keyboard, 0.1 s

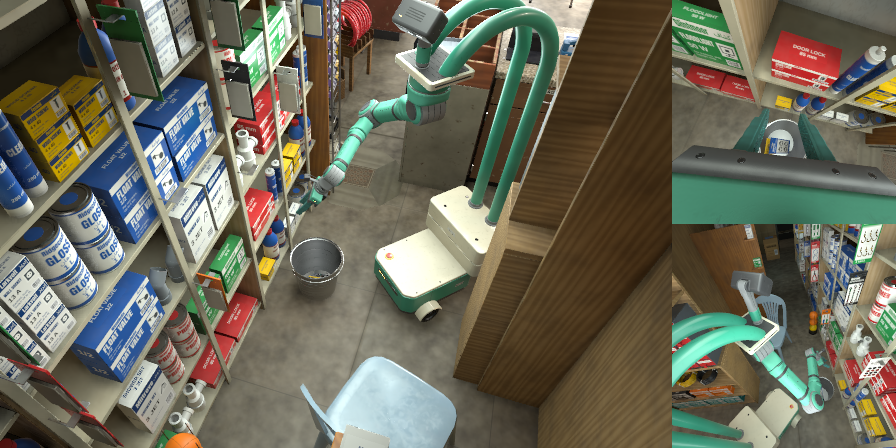R -165 1597 1522, -55 82 14, 20 -4 98, 55. Camera 2296, 0 75 66, 100 0 0

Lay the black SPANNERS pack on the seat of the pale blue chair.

> a2 r23 s3 q1
